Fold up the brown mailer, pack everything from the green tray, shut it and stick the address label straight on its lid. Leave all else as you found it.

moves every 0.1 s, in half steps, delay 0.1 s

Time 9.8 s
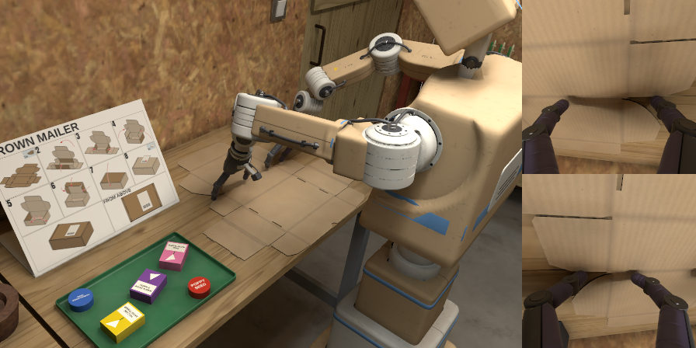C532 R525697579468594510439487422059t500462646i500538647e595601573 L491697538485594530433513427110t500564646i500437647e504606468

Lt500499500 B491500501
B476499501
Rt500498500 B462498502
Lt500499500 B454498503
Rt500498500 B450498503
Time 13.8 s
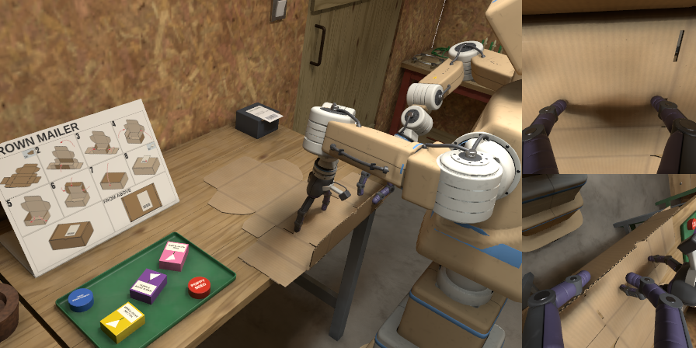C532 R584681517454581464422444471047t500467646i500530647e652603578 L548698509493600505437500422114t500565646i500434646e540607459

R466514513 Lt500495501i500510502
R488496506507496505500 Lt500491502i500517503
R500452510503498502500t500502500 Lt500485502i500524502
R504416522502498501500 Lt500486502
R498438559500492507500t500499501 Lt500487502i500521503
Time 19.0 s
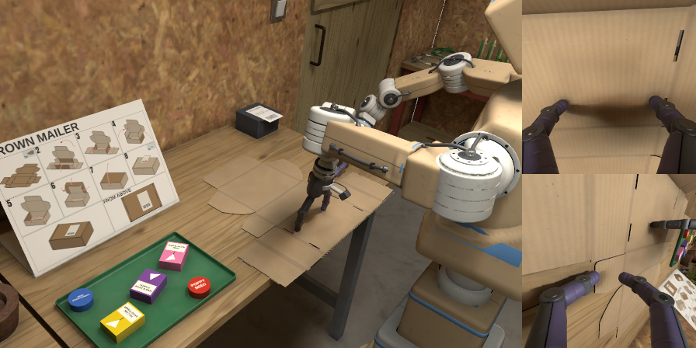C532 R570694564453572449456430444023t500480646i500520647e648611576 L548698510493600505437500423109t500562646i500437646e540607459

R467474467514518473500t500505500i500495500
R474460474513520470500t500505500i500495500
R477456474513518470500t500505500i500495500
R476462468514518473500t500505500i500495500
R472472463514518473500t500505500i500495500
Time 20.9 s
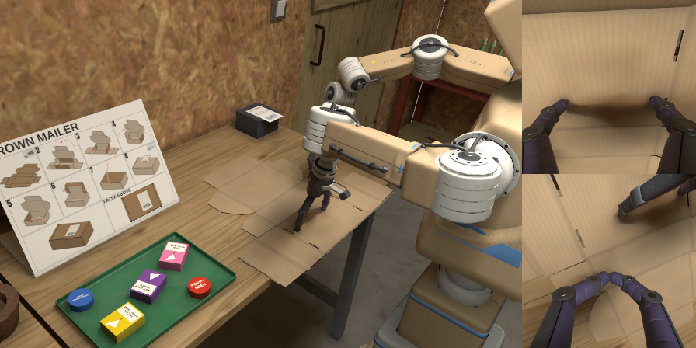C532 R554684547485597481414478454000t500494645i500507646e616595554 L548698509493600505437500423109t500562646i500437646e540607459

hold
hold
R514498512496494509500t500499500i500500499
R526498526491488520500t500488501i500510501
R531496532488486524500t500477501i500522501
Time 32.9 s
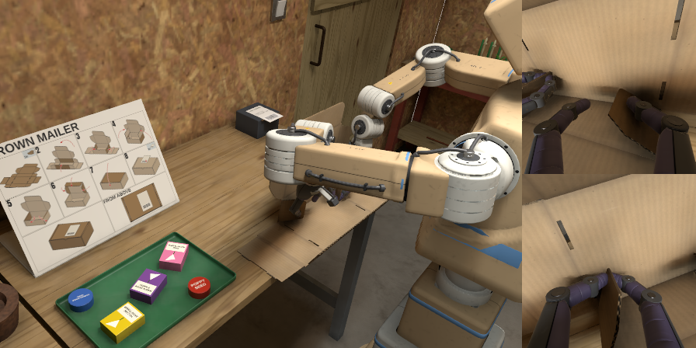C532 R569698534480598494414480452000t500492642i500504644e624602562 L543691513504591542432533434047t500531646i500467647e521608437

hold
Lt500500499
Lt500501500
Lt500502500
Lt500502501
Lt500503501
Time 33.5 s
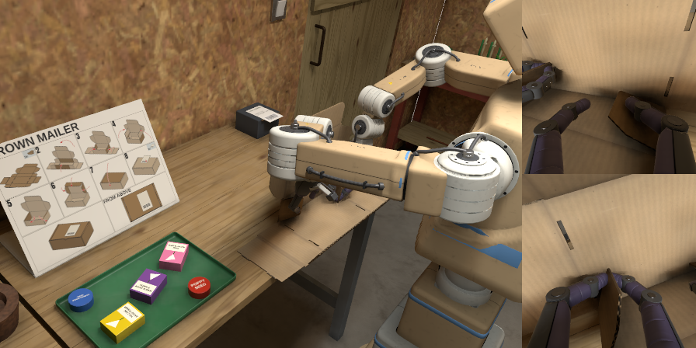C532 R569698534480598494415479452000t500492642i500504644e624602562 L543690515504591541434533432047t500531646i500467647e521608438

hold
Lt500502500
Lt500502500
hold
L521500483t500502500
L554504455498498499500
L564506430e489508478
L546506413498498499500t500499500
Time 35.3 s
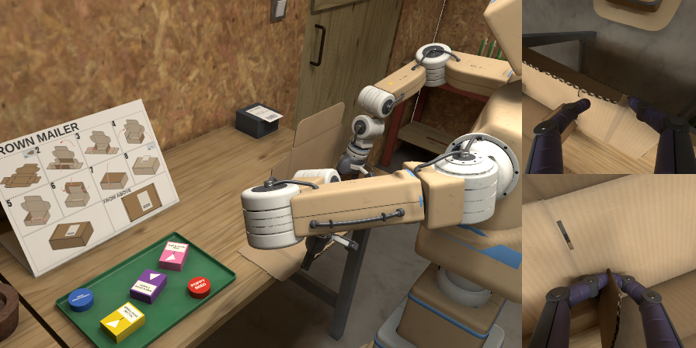C532 R569698534480598494415480452000t500492642i500504644e624602562 L544693466498590544467541415050t500534646i500467647e512612395

L523494548500500497500
L490484556495512497500
L475476556493518495500
L480470559492520497500
L494472564492522497500t500499500e504466561
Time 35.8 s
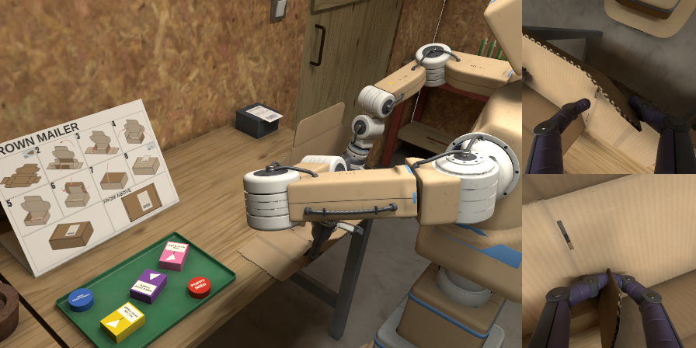C532 R569698534480598494415480452000t500492642i500504644e624602562 L546691477501590543470541414051t500534646i500467647e512611407

L510478566493520495500e509474565
L529484564493520495500t500498500e517488573
L543492557493520495500e522492574
L554500545493520495500
L566508531493520495500
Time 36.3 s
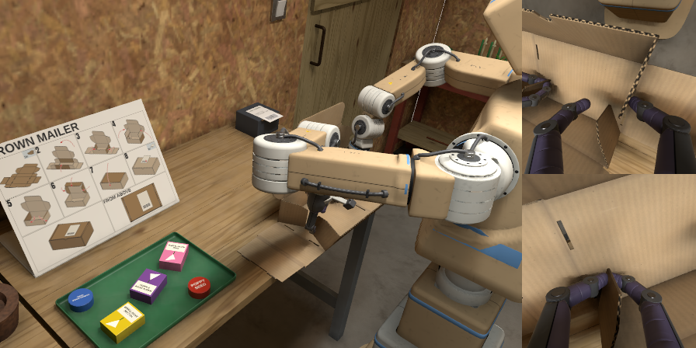C532 R569698534480598494415480452000t500492642i500504644e624602562 L550687494513593535455537418051t500534646i500467647e515605426

L569516516493520495500t500498499
L563520500493520495500
L549518493495516497500
hold
L505500496
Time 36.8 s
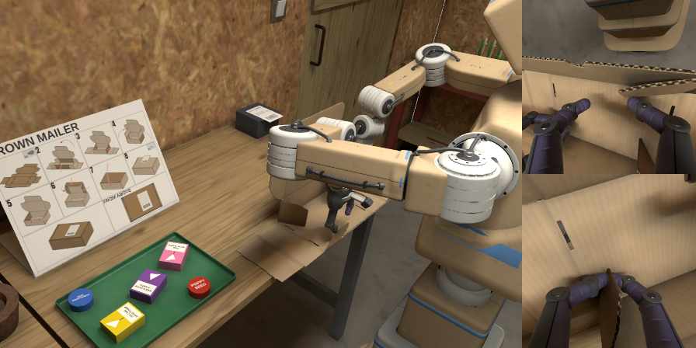C532 R569698534480598494415479452000t500492642i500504644e624602562 L567691498522594526443534425049t500533646i500467647e521608438

hold
hold
Lt500501501
L495488497t500514501i500488500
L486470492501498496500t500530500i500476500
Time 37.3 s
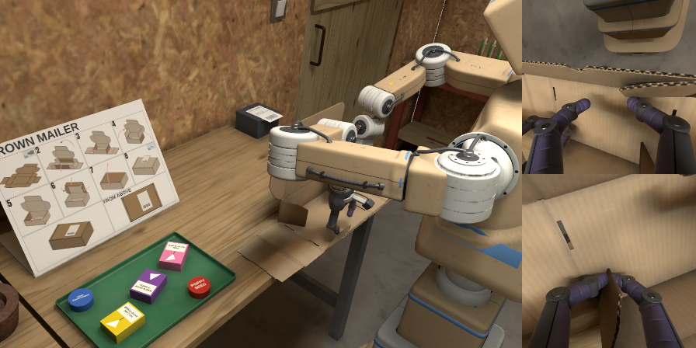C532 R569698534480598494415479452000t500492642i500504644e624602562 L567691498523594525442534426049t500533646i500467647e522608438

L479450502500490483500t500544496i500466500
L479432527497478462500t500540493i500471499
L478426538498470447500t500519497i500482499
L472430537498466443500t500500502
L467436526500466441500t500492504
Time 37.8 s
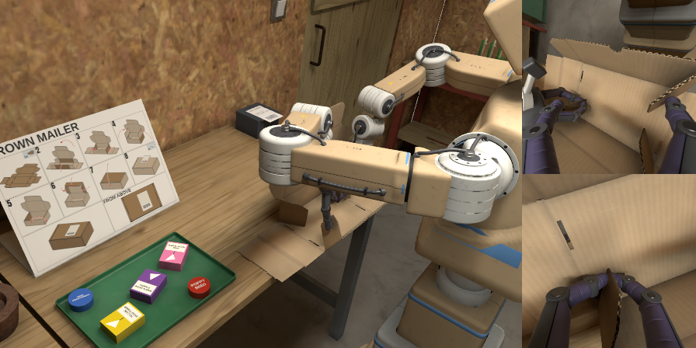C532 R569698534480598494415479452000t500492642i500504644e624602562 L561675503545584531470547417126t500582642i500429647e517605431

L467444509500468441500t500492503
L470462484500466441500
L477486457500466441500
L482504439500468441500e499562397
L487516435500468441500e513564394
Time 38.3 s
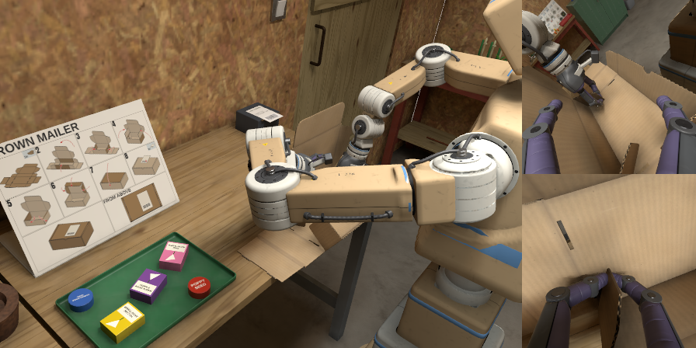C532 R569698534480598494415479452000t500492642i500504644e624602562 L554664500570551550524548416126t500573646i500428647e514615413

L494526435500466441500e525568398
L503536436500466441500
L510546444499470446500
L516556455498474454500
L515562471500482468500
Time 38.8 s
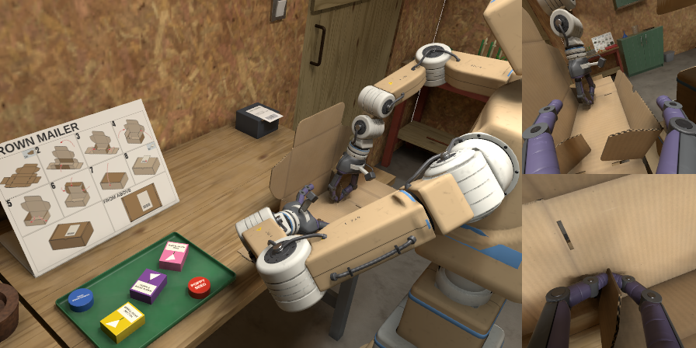C532 R569698534480598494415480452000t500492642i500504644e624602562 L553673484569514571567523430126t500573646i500428647e521632386

L509562487500490486500
L483544520500502497500
L449516562498512499500
L446498567495512497500
L472496537489506492500
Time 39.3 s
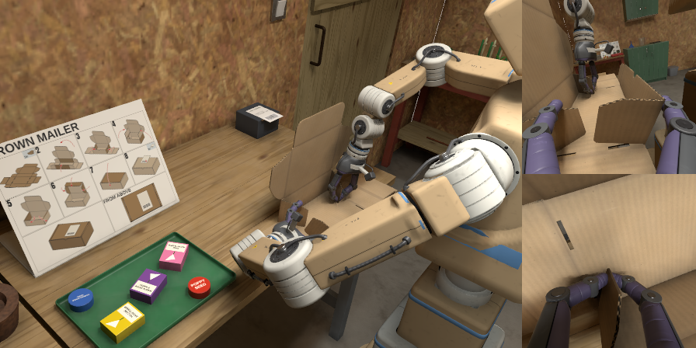C532 R569698534480598494415480452000t500492642i500504644e624602562 L547684490570506571570514430126t500574645i500428647e525640395

L494504508487500491500
L503512500490498493500t500498501
L504516498492500494500
L502516497
Lt500497502
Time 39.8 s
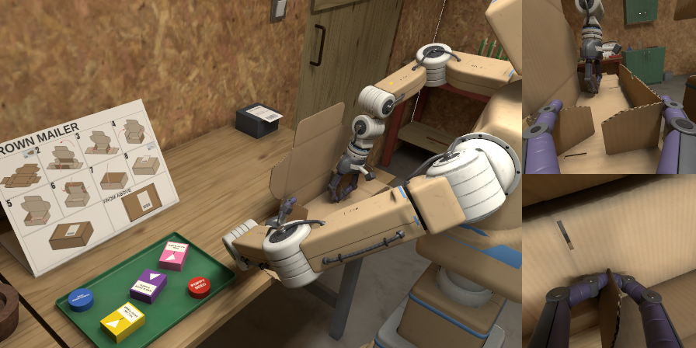C532 R569698534480598494415480452000t500492642i500504644e624602562 L545684492572506570569508428126t500574645i500428647e524639405

hold
hold
Lt500497501
hold
R498510489t500512494i500478488 Li500499499
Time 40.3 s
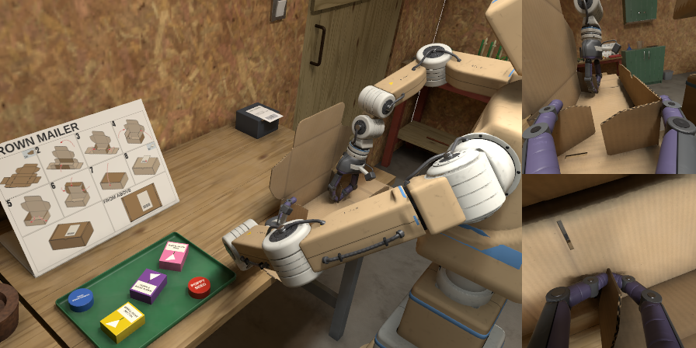C532 R569698534480598494415480452000t500492642i500504644e624603562 L545684492572506570569509428126t500573646i500428647e524639405

R476496478t500500499i500499500 L504514498
R469486474t500498500i500502500
R481486482t500498500i500504500
R494486491t500491501i500515500
R501488498t500475502i500529500 Lt500497500
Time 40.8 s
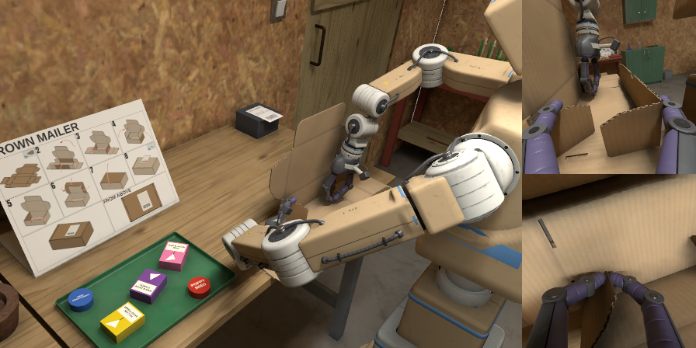C532 R565696530481598494415480452004t500487643i500507645e620602558 L545684492572506569569509428126t500573646i500428646e524639405

R503488502500494503500t500471502i500525501 Li500499500
R504486508500486507500t500474501i500515502 Lt500498500
R497488505499480512500t500492501i500505501e516486516 Lt500499500
R480492493501478513500t500507501e505492503
R468494490501476513500t500511501e496500495 Lt500500501
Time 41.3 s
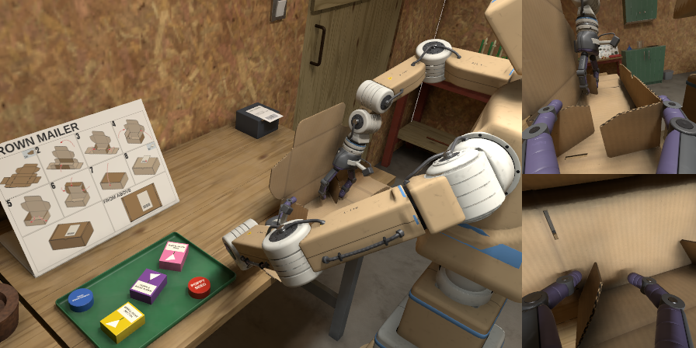C532 R563693531476597491422475443060t500456646i500533646e622599560 L545684492571506570569509428126t500571646i500428646e524639405

R466496493501476513500
R467496499500478514500t500505500
R474496502500478514500t500504499 Lt500499500
R483496503500484510500t500504499 Lt500499500
R493498503499492504500
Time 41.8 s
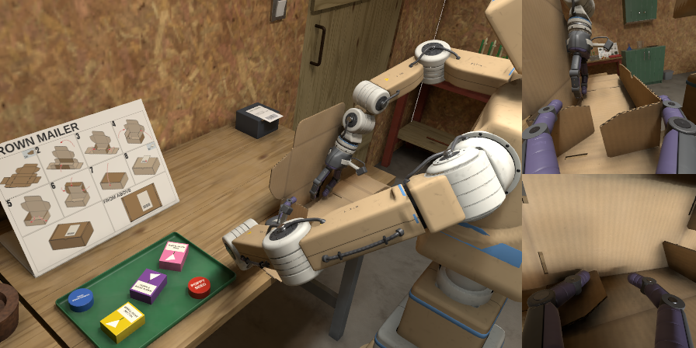C532 R555692530467593485439467428050t500466646i500533646e622600560 L545684492572506570569509428126t500572646i500428646e524638406

Rt500502500
R500498500
Rt500501500
R521498483498502499500
R559496458496504495500t500500501
R589496450496506492500t500499500e528494527 L503512495
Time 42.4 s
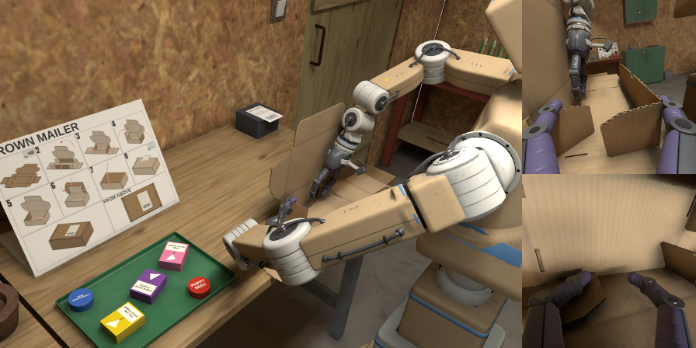C532 R556692529467593484440466427048t500468646i500533646e622600560 L545684492572506570569509428126t500572646i500428647e524638405

R600498465494506491500e532496527 L502508497491498496500i500499500
R602500498492506490500t500499500e550496537 L501502496492498497500
R596500540492506490500 L502498497494500498500e498494499
R594506568492506490500 L503498500
R592504574492504490500 L503498500497500498500i500501501
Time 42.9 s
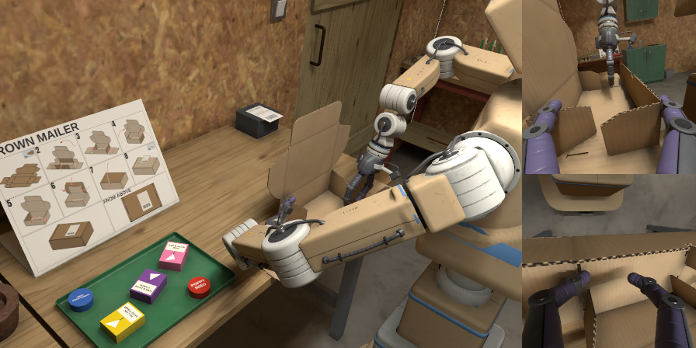C532 R581692526473594481434468432050t500467646i500533646e635599571 L545684492571507570569510429126t500572646i500426646e523638404

R585502560491516489500 L504502498495500497500i500502501
R573504532489540488500e564502520 L505508496493500495500t500499500
R561506504488554486500e547504513 L505512496493500493500i500504501
R545504480488558486500e527512507 L505516496493500493500i500504501
R520502465491546489500e494512498 L503516495492500494500
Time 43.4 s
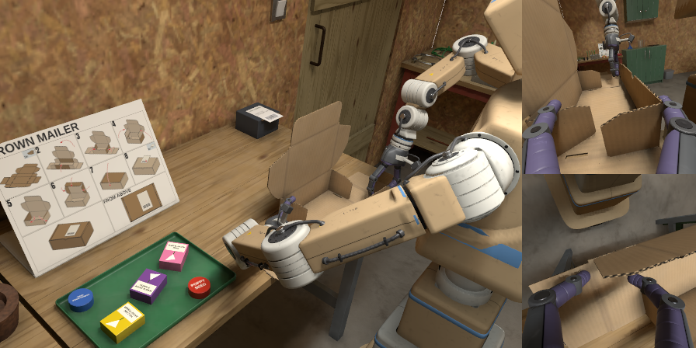C532 R602694538477595479416470456050t500467646i500533646e656599580 L545684492571507570569508429126t500573646i500427647e523638404

R483500459495522494500e458506490
R456496476498500499500e449500486 Lt500499501
R443490509502486504500e464492489
R440488524504480505500e466486489
R435490520504480505500 Li500502501
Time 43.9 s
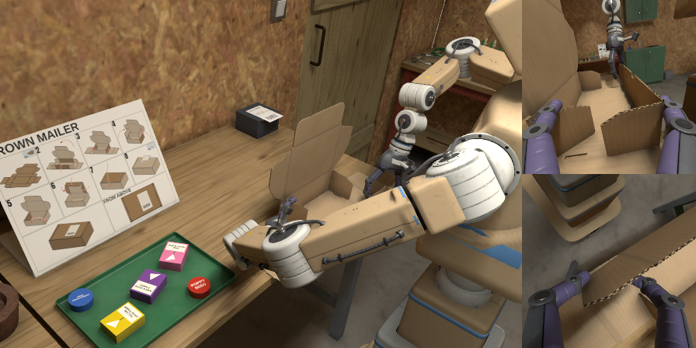C532 R597694532477595479408472472050t500466646i500533646e649600577 L545684492571506570569509428126t500573646i500428647e523639405

R433492505503480507500
R433494485503480507500 Lt500498501
R438496466504480505500t500502499
R448496452504480505500
R464496440504480508500
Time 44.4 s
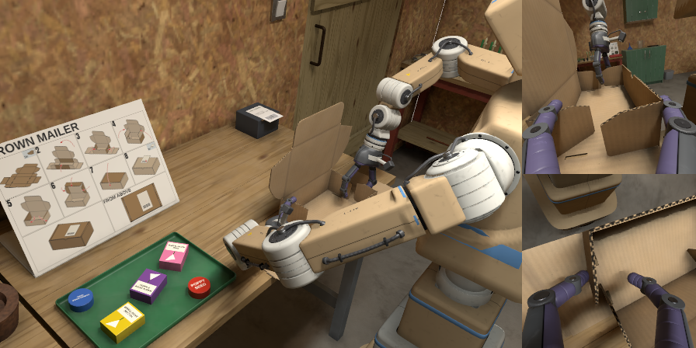C532 R579692531477595477417469454051t500465646i500533646e636599571 L545684492571506570569509429126t500573646i500428647e523639404

R478498431504480508500
R495498426503480507500t500502500e463500472 L503514495t500498500
R511498432504480505500
R517500448502484504500 Lt500498500
R509500477
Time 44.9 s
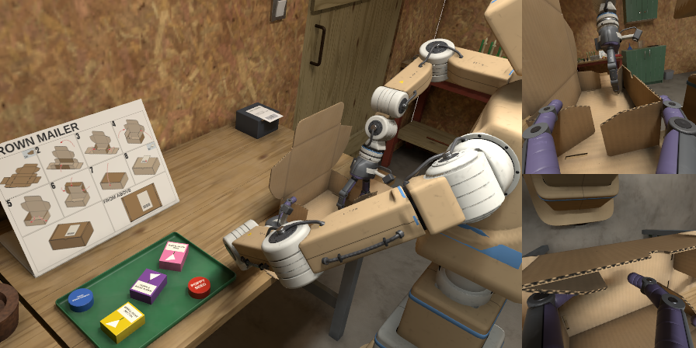C532 R574692513477594476429467438050t500467646i500533646e625600563 L545684492571506570569509429126t500572646i500428647e524639404

R503498495
hold
Li500502500
R503498500
hold
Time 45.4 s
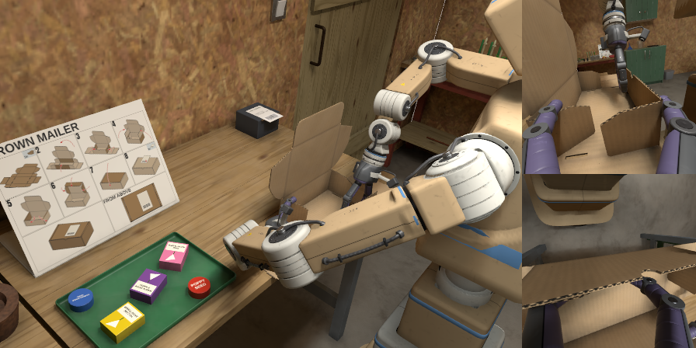C532 R575692510477594475431466436049t500467646i500533646e624600562 L545684492571506570569510429126t500572646i500428647e524639404

hold
Rt500499500 Lt500499501
hold
Lt500499501
hold
hold
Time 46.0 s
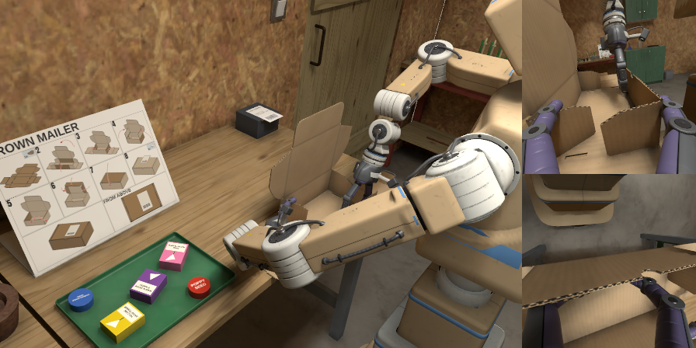C532 R575692510477594475431466436050t500467646i500533646e624600563 L545684492571506570569510428126t500573646i500429646e524639404

R500446517499500502500 Li500501501
R504398537495502507500
R530406558488508514500e591450559
R562440572482512519500
R586478580480514522500 Lt500498500
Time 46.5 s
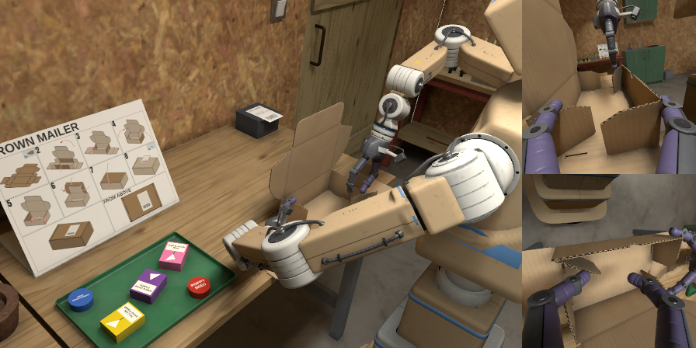C532 R579676519469590471432457441050t500466646i500533646e635591570 L545684492571506570569509428126t500573646i500428647e524639405

R602506581477514523500
R605516580477514523500
R604518578478514524500
R604520578478514524500
R600524577480514522500
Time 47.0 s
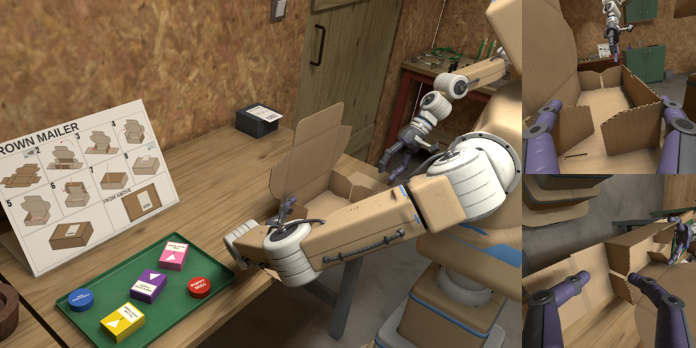C532 R606678542446573459437432462050t500466646i500533646e688601580 L545684492571506570569509429126t500572646i500428647e524639405

R587546575480514522500 L502514494489500492500
R575570574478514524500
R557592569478514524500
R543608557481514523500e449574511
R518616523489510516500
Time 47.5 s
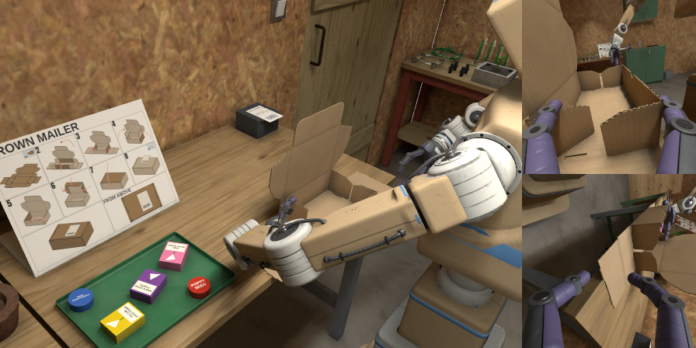C532 R625695562426550455451414485050t500466646i500533646e706608573 L545684492571506570569509428126t500572646i500427646e524638405

R492614490494506508500 Li500503501
R470582469 Lt500498501
R459536464 L502514494
R469498474
R486470488
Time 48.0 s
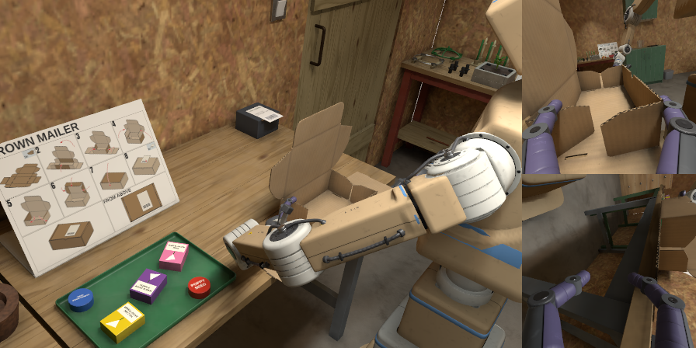C532 R621716559422544455456411490050t500466646i500533646e693630571 L545684492571506570569509428126t500573646i500428647e523639405

R493434493
R488404489
R480398479
R475404470e531438505
R482440477
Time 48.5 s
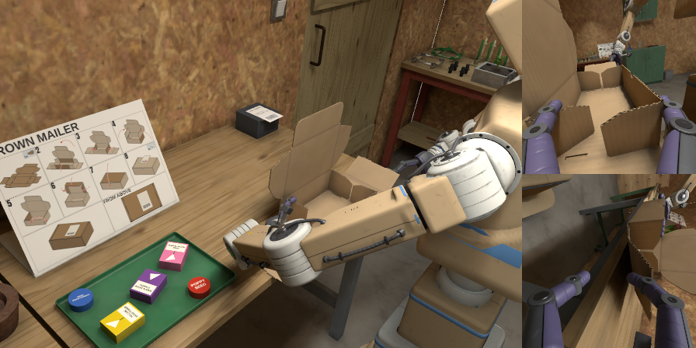C532 R618695556422545456455411490049t500466646i500532646e701615574 L545684492571506570569509428126t500572646i500428646e523639405

R492478490
Ri500502501
Lt500499501
hold
Lt500498501i500504501
R496498495
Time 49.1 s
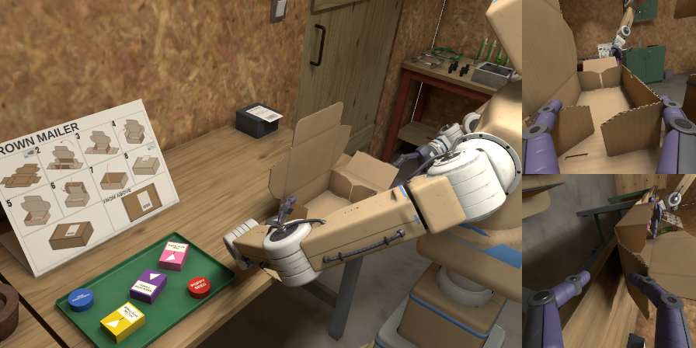C532 R616690554422544456455411490050t500466646i500533647e703610574 L545684492571506570569509428126t500573646i500428646e523639405

R495498497
R495498497i500501500
hold
hold
hold
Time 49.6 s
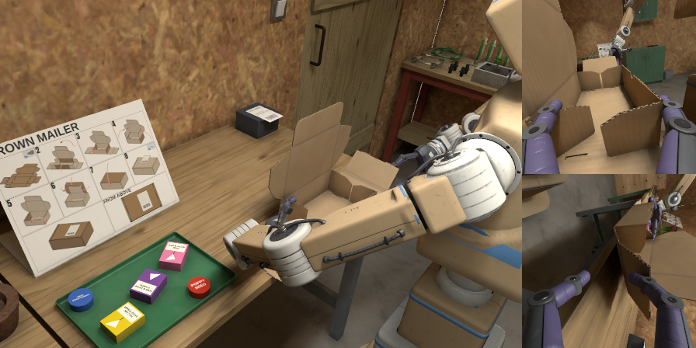C532 R616690553422544455455411491051t500466646i500534647e702611574 L545684492571506570569509428126t500573646i500428646e523639405

R463478494503490502500i500500499 L502506494492498497500
R426460487509482504500 L501498496496498499500
R416462473514476505500 L500496497
R424470459513474506500 Li500502501
R430480454513474506500
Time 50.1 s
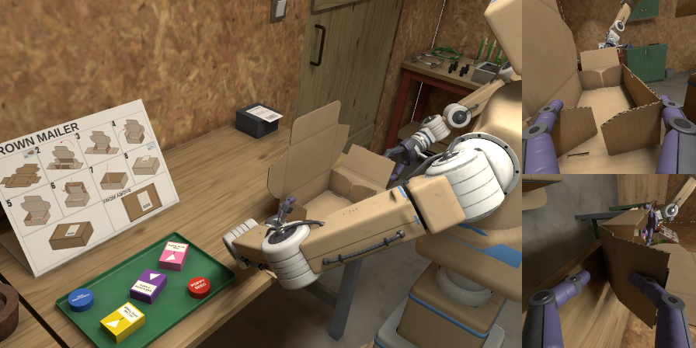C532 R601684549427544447461411479050t500466646i500532646e694610577 L544684492571507570570510429126t500572646i500429647e523638403

R430482454513474506500 L505500496t500499500i500502501
R440486460513474506500i500502501 L505510496495502494500
R447486468516478501500e428484508 L506516495491502491500i500502501
R457486475528488485500 L505516496
R462488478542500468500i500503501
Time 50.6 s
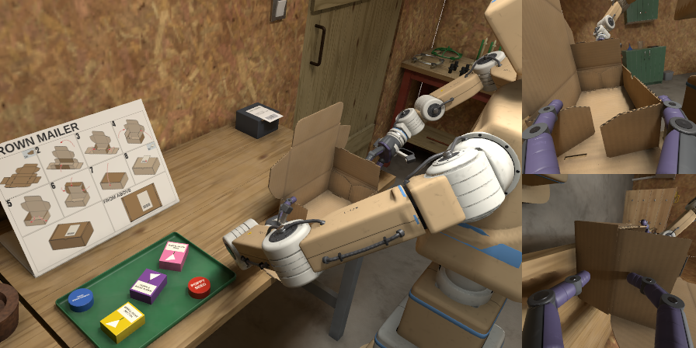C532 R585681539439550439470414459049t500466646i500532646e676610580 L545684492571506570569508428126t500572646i500428647e523639404

R468496483551506462500 L502516494
R470506487557508464500i500505501
R472516488562512470500i500504501e374442471 Li500503502e503504507
R475524487568514476500i500502501 Lt500499501
R479530488570516483500 L502510494
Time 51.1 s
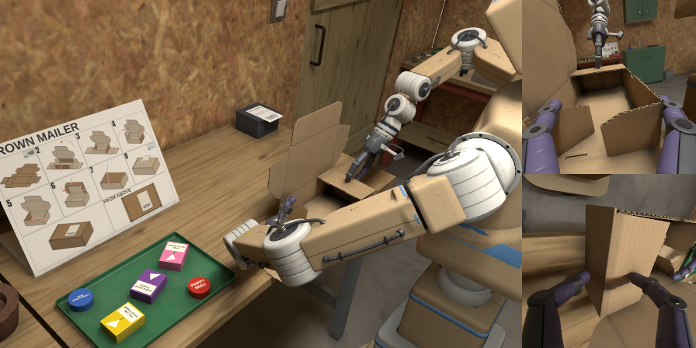C532 R578683536456587478447455428054t500466646i500537647e652594578 L545684492571506570569509428126t500573646i500427647e524639405

R482532490573520490500i500498501 L502506494491500496500t500498501
R485538494574524495500i500496500 L503502495494500498500i500502501
R487540498566524500500i500495500 L502498497497500498500t500495502i500506502
R492522497542516503500i500494500e418536384 Lt500492502i500512503
R500506497i500495500 L506498499t500491503i500514504
